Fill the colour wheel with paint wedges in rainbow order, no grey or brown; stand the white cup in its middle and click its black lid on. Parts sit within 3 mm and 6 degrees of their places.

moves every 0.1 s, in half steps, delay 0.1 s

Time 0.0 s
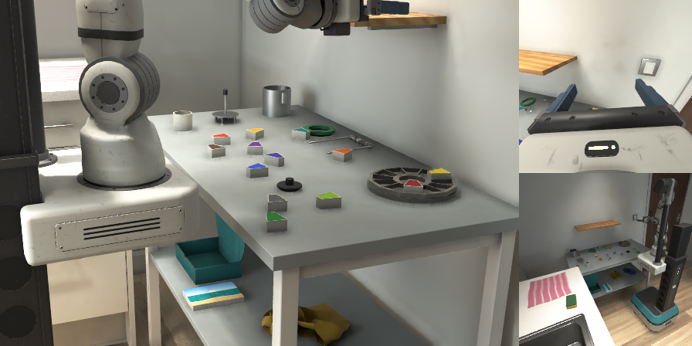C518 R555524567581508558559486420110e443454543

hold
R500502500
R500508500e500510500
R500518500e500520500
R500528500e497530500
R500536500e500538500
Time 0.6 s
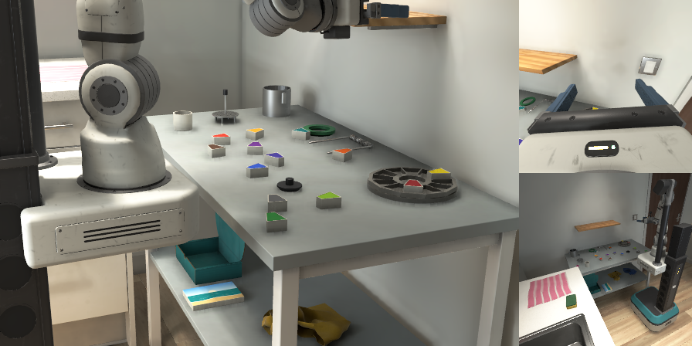C518 R555527567581508558559486420110e443457543

R500546500e503542500
R500554500e508544499
R500554500e510544498
R500548500e506544499
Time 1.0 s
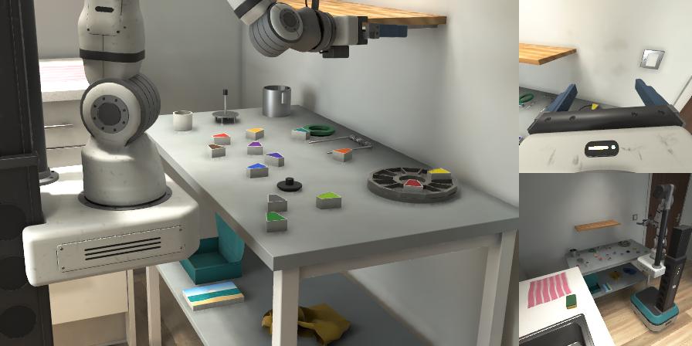C518 R555535568581507558558486420110e444464543

R500542500e500542500
R500540500e497542500
R500542500e497544500
R500544500e500544500
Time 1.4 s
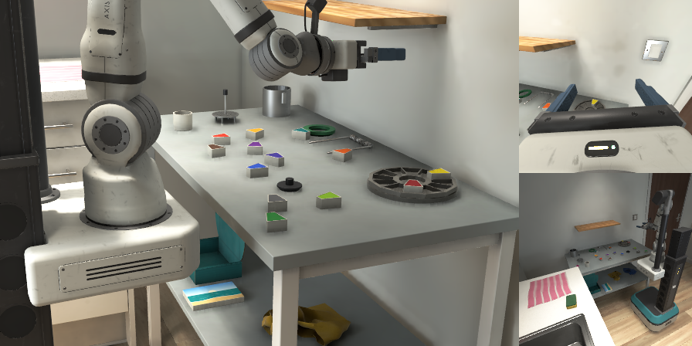C518 R555544568581507558558486420110e444473543

R500542500e497544500
R500544500e500544500
R500542500e497544500
R500544500e500544500
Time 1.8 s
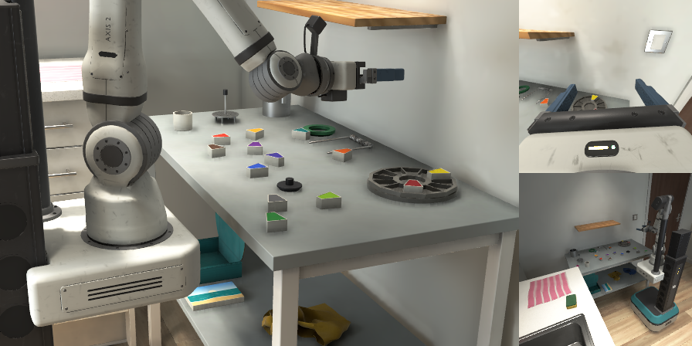C518 R555553568581507558559486420110e444482543

R500542500e497544500
R500544500e500544500
R500542500e497544500
R500544500e500544500
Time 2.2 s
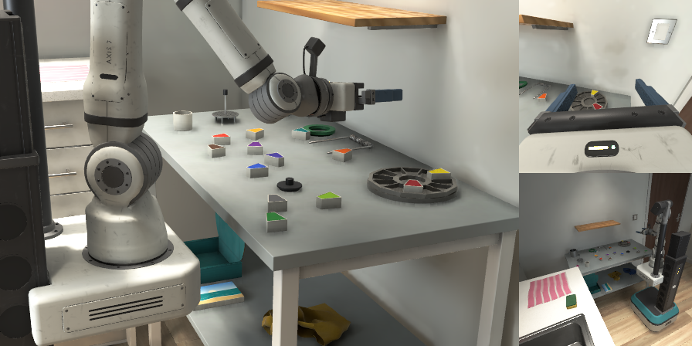C518 R555562568581508558559486420110e444491543

R500544500e500544500
R500544500e500544500
R500544500e500544500
R500542500e500544500
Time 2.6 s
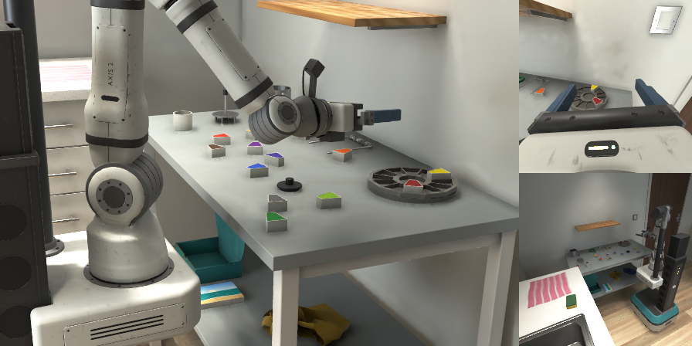C518 R555572568581508558559486420110e444500543

R500542500e500544500
R500544500e500544500
R498544499e500544500
R500544500e500544500
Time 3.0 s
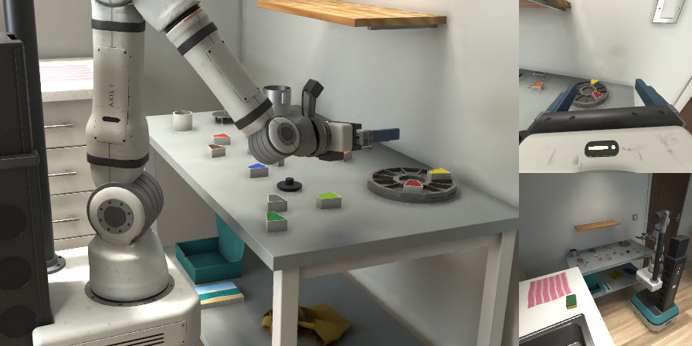C518 R555580568581507558559486420110e444509543

R500538500e494544501
R500530500e486544501
R500518500e489530501
R500508500e496514502
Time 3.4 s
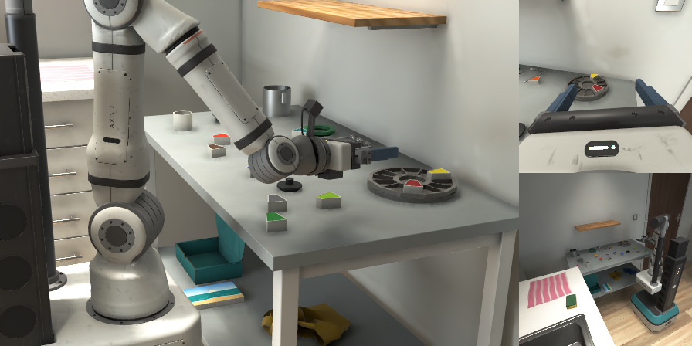C518 R555588568581508558559486420110e443518543

hold
hold
B500500499
B499500495
B498500489
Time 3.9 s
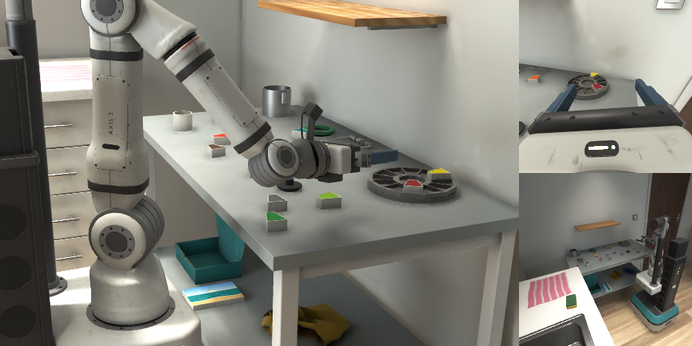C518 R555589568581508558559486420110e442520543

B496500479
R500502497 B495500468
B493500457
B492500447
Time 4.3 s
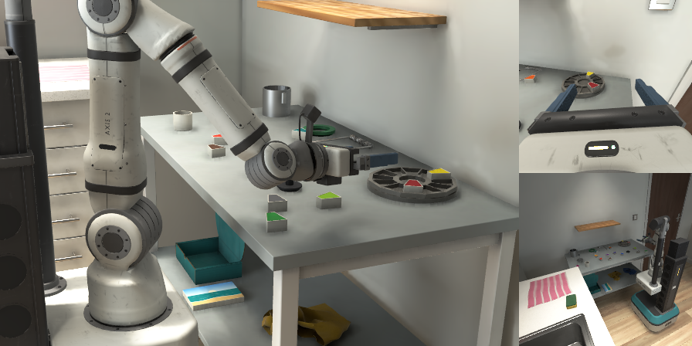C518 R555590562583508555555486418110e442520543

R500500500 B491500438
B490500429
R501500498 B489501420
B488501412
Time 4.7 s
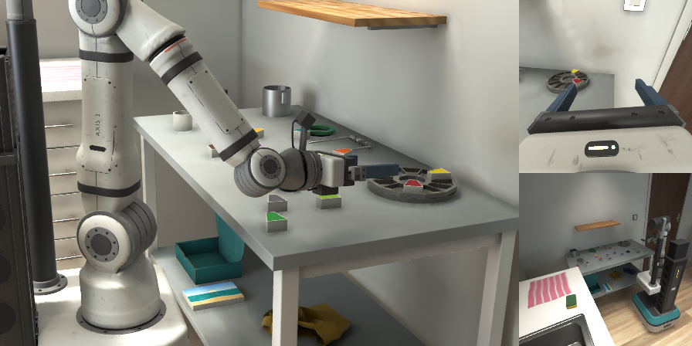C518 R553590545589508544545486412110e439520540

B487501404
B486501398
R498500499500502500500 B485501391
B484502384
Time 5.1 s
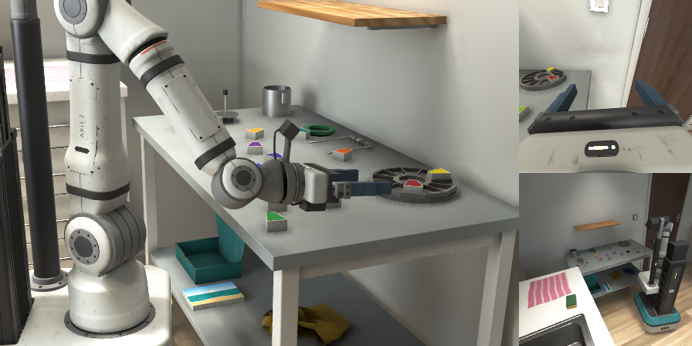C518 R548590520596508527528487405110e434520536

R497498501 B484501379
B485501375
B483504372
R496498501 B484502371
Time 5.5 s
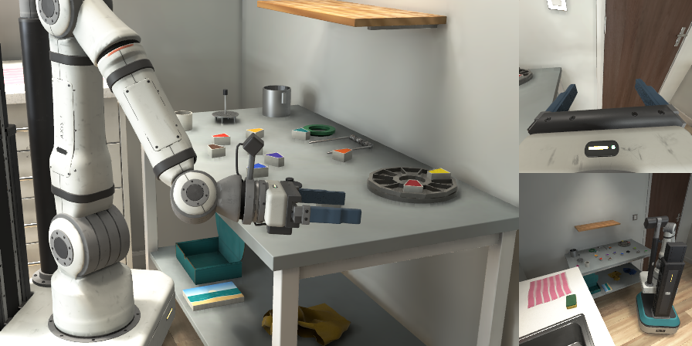C518 R533589491600508503504486401110e427520533

B483503375
R498498506 B482505377
B484501381
B482505381
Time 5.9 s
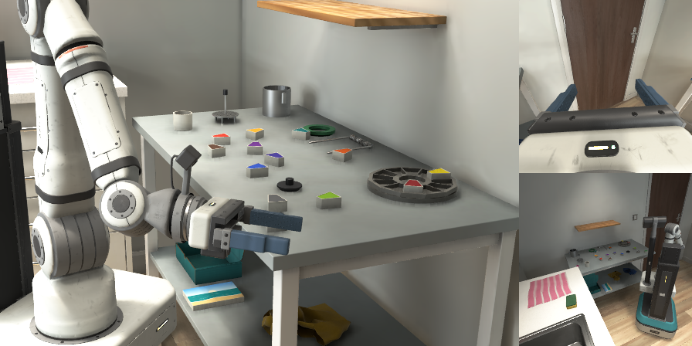C518 R511590460597508476477487404110e420520531

B483503388
B485501392
B484505396
R500496506 B487502402
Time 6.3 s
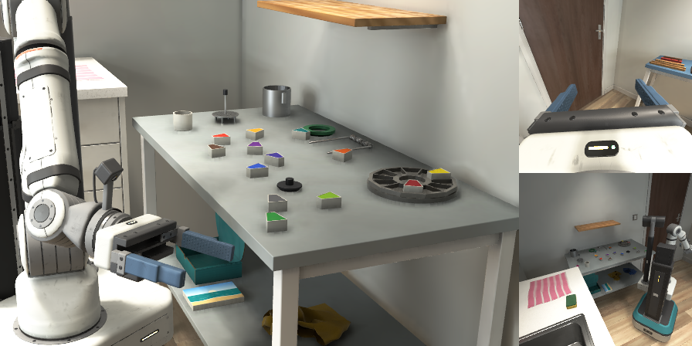C518 R480589440587507451452486413110e411520531

B488503407
B488504411
R500500500 B491503417
B490505426
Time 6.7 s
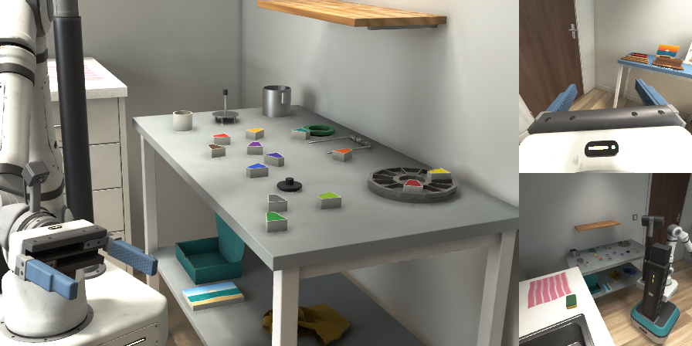C518 R455590428576508435436487424110e405520532

B492504436
B493504444
R503500503 B495504452
B497504462
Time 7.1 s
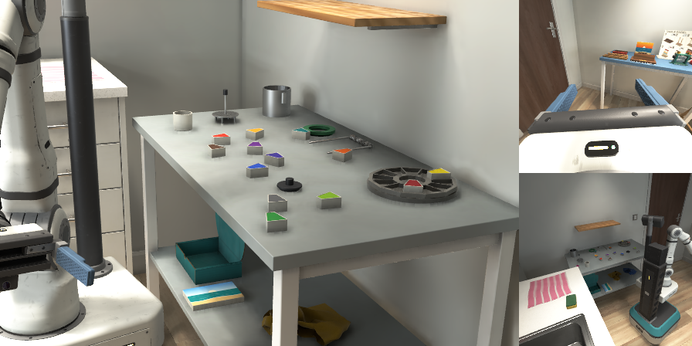C518 R438589425567507426427486433110e401520534

R501502499500498500500 B498504470
R501498501 B499504479
R501500499 B497504487
B488504492
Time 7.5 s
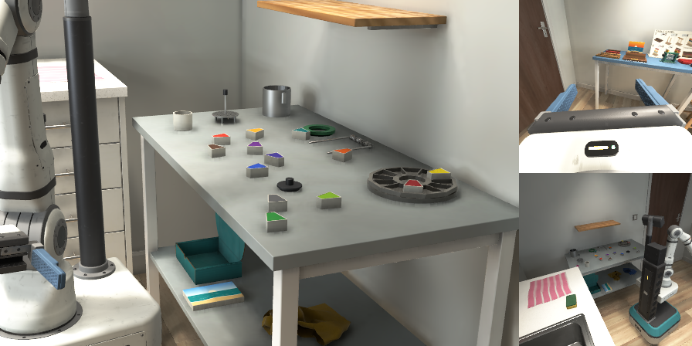C518 R432590424564508424425486436110e400520535

B475504497
B463503504
B455502510
B451501511
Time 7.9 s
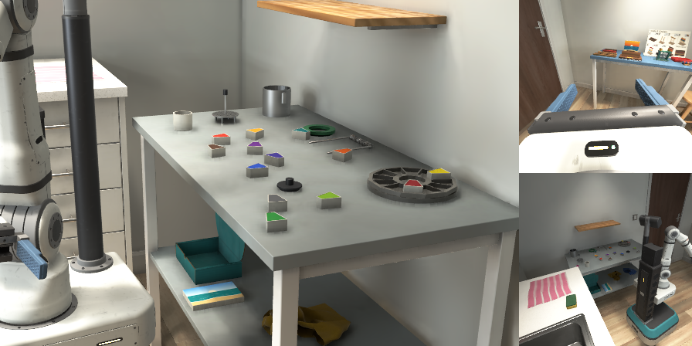C518 R424590433562507422423486438110e396520542

B451501511
B456500511
B465500511
B477500511
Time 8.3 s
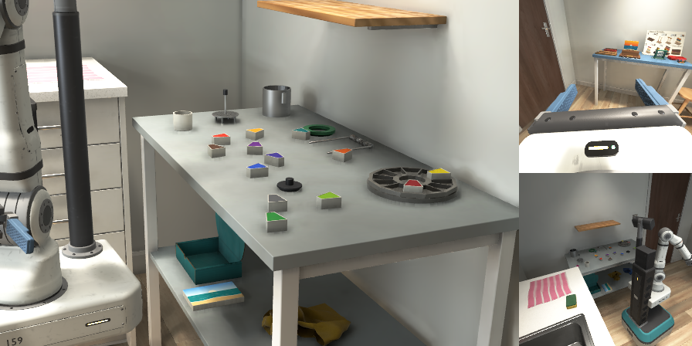C518 R415590450562507422423486438110e386520559

B490500512
B499500516
B503499519
R501500501 B505499525
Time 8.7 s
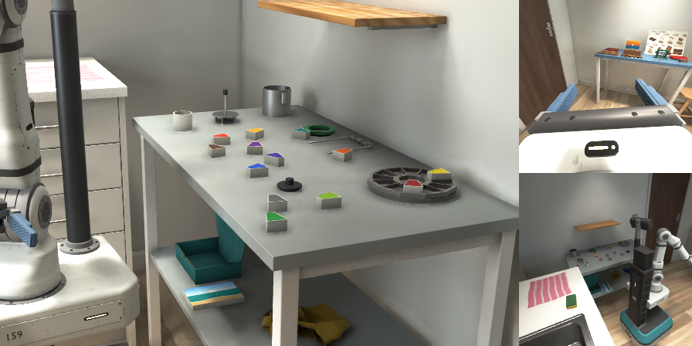C518 R416590454564507423424486436110e384520564

B507499533
B509499543
B509499552
B510500561
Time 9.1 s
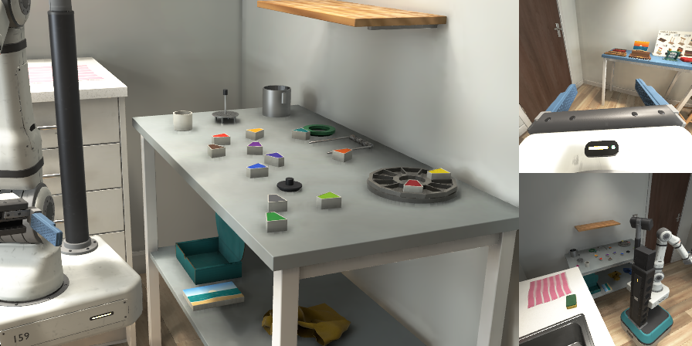C518 R426590455568507427429486431110e386520563

B512500570
R503500500 B514501579
B515501586
B516501593
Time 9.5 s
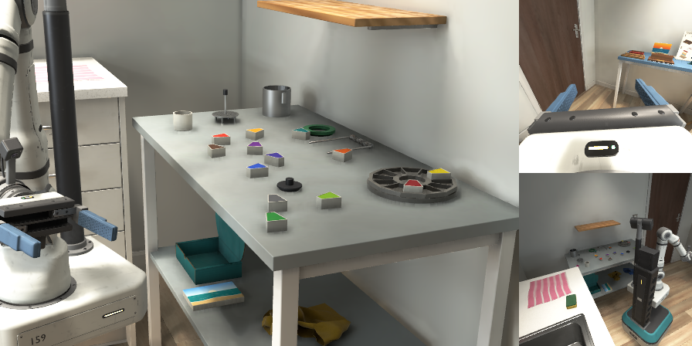C518 R449590460580507440441486420110e392520560

B517502599
R501500502 B517502604
B518503610
B519504615
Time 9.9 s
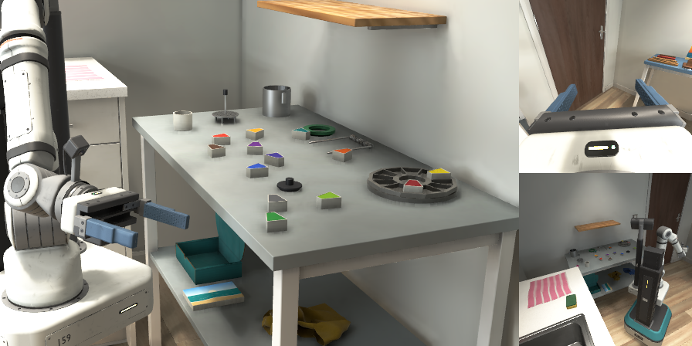C518 R473590470589507455457486411110e397520558

B520504616
B520505618
B520506617
B519505616
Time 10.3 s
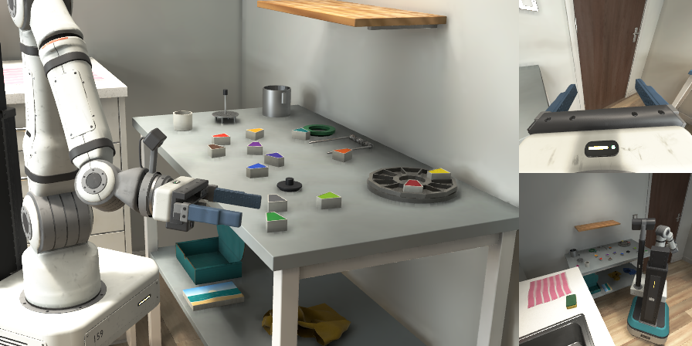C518 R502590491598507480481486403110e407520557

B519507612
B518507607
B517507605
B519510600
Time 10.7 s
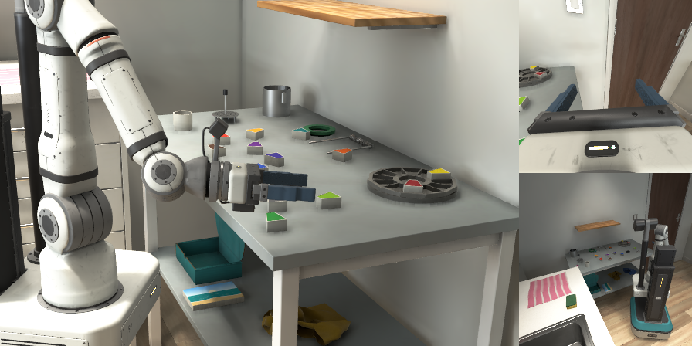C518 R527589525599507510511487402110e418520559

B517507590
B517509584
B518510574
R500500494 B513506565
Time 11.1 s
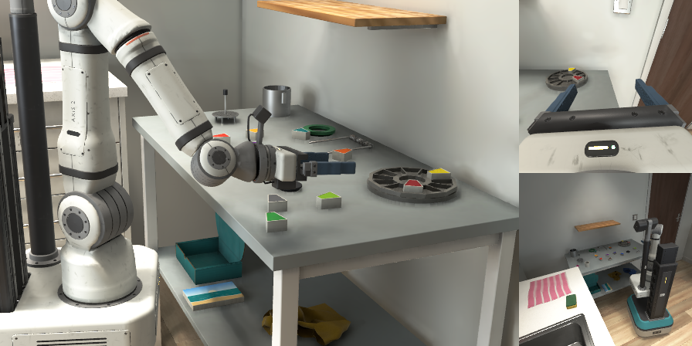C518 R540590554595508531532486406110e423520563

B512509560
B509508557
B508510554
B506510547
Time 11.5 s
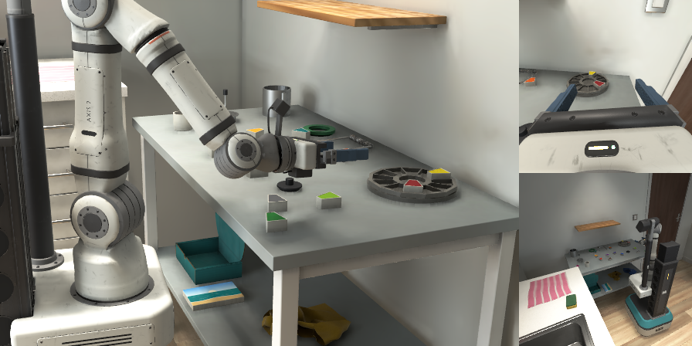C518 R545590574589507546546486412110e429520565

B504510541
R498500499 B504511534
R500500500 B503511527
B501511518
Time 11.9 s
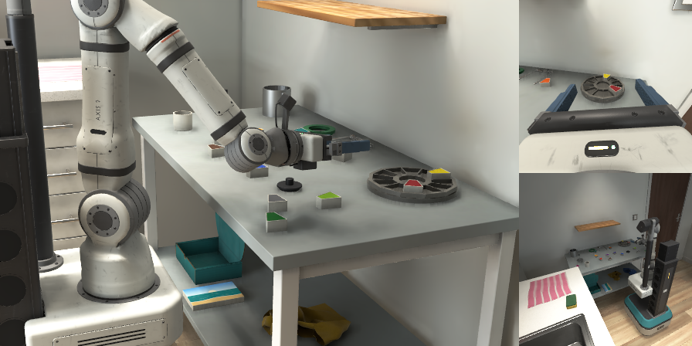C518 R546590587584507554555486418110e432520568

R500500497 B500511510
hold
hold
hold
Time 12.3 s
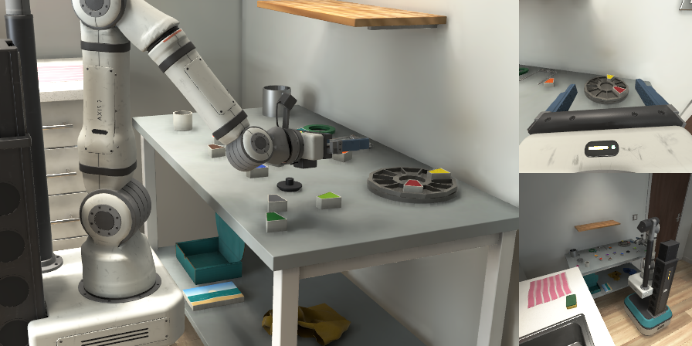C518 R546590589583508555556486418110e432520568

R498500503500498500460 B500500500
R495502519500494503460
R490504540501486506460
R479506570501474508460
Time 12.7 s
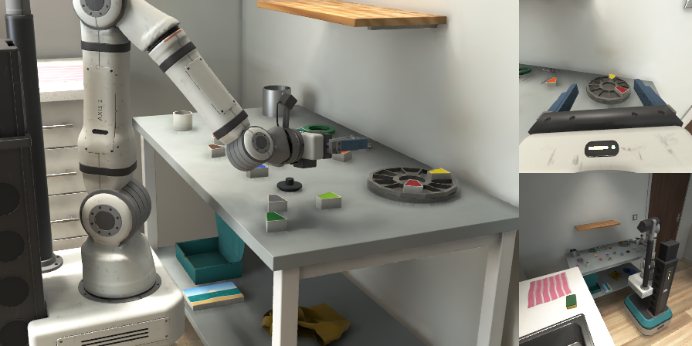C518 R545590591581508558558487420100e432520568

R470510593500466513463
R457512613499458517500
R445512624498450519500
R437514628495446519500
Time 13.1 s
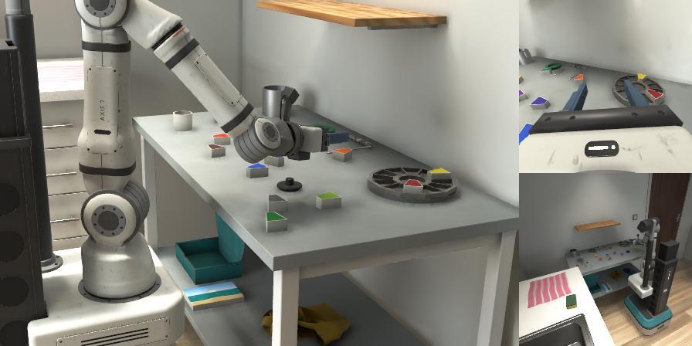C518 R538592611563515576577494437064e433520568

R431514626491446521500
R422512622489446522500
R417512615484446521500
R415514609480446520500
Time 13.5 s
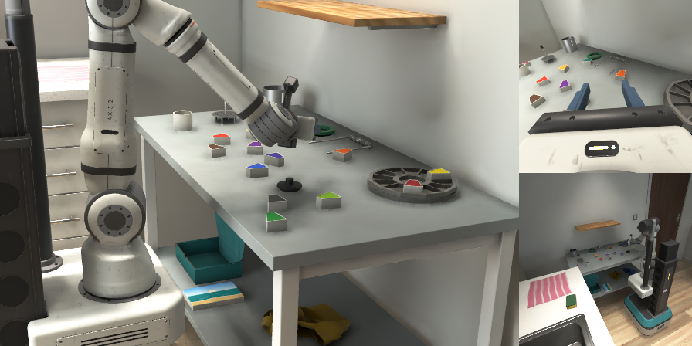C518 R522595639524529593596505474059e437520569

R411514603477448517500
R408512601472448514500
R408512598467448510500
R410510595464450505500
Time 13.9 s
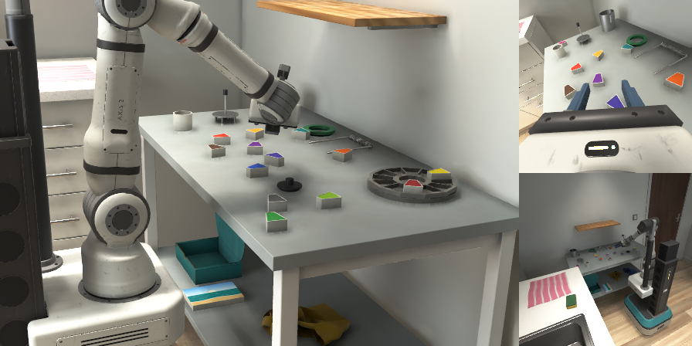C518 R506598657491545589599513504059e440520572

R414508593460454500500
R418502594459458491500
R423498597459462484500
R432494599465468476500
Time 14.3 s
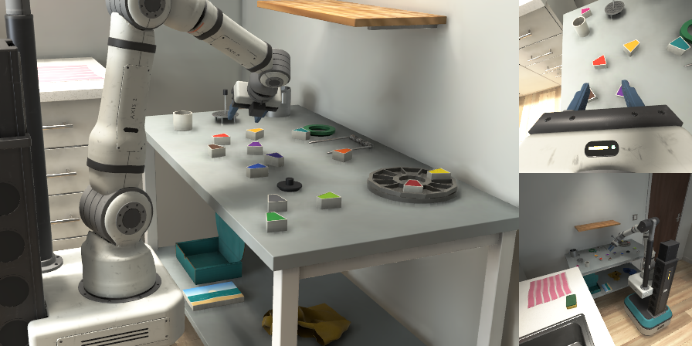C518 R490599676468568566594516530059e445521579

R442490596472474474500
R452490586482482474500
R460492575488488476500
R470502555493492482500
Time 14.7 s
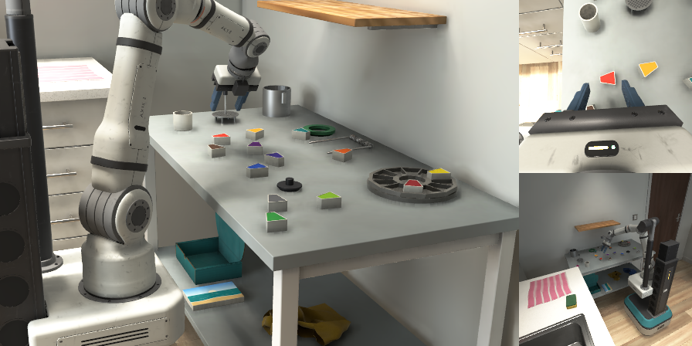C518 R479597695473584546590506543059e447523591

R481512538498494489500
R491516518499498494500
R498510506
R500506500
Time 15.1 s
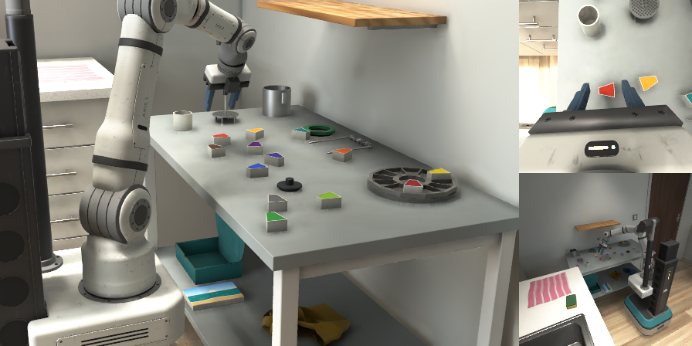C518 R476599702478588543589500546059e447525597

R501504498
hold
hold
hold
R500518497
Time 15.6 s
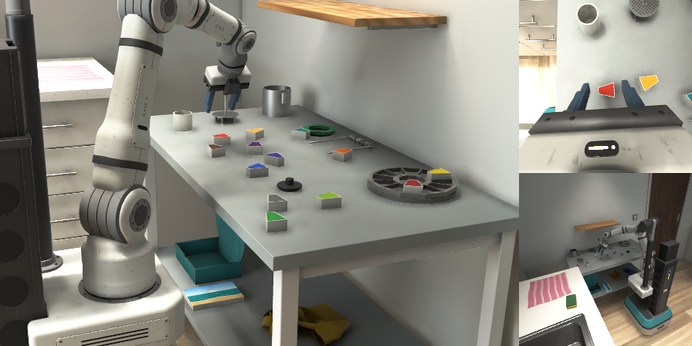C518 R476600702478587543589500546059e447525597

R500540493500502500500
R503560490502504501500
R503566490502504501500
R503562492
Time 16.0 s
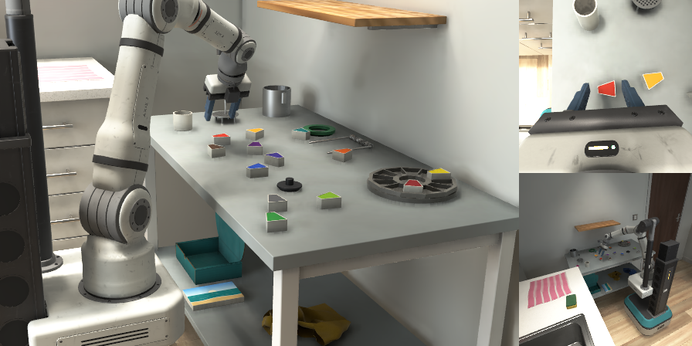C518 R476607701478587544589500545059e447525598

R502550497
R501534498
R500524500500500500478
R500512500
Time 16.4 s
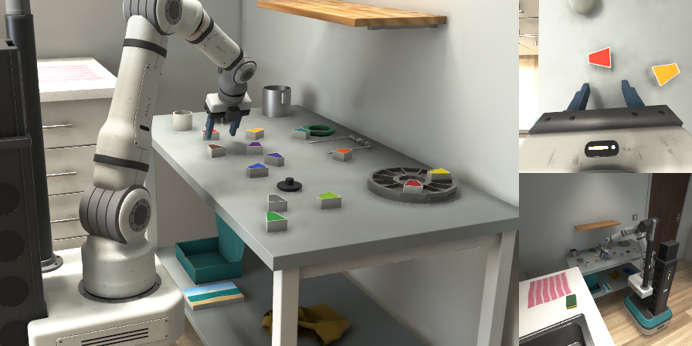C518 R476618700478587544590500544059e449527601

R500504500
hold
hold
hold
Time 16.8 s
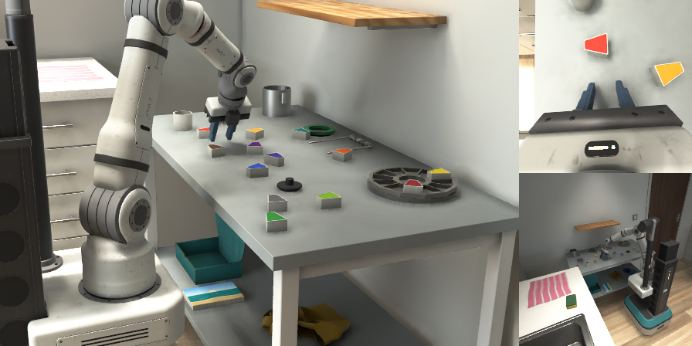C518 R476619700478587544590500544037e449527601

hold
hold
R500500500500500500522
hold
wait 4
